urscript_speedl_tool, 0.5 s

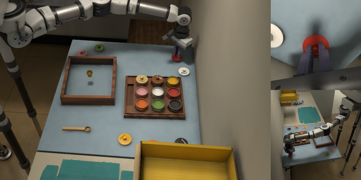R 226 994 1103, 0 100 0, -67 0 74, 12. Base. Camera 1026, 2 75 66, 100 -2 0

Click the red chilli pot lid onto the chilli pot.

speedl(in_tool([0.116, -0.094, -0.113, 0.00, 0.00, 0.00]), a=5)
rq_move(240)
set_base([0.000, 0.000, 0.000])
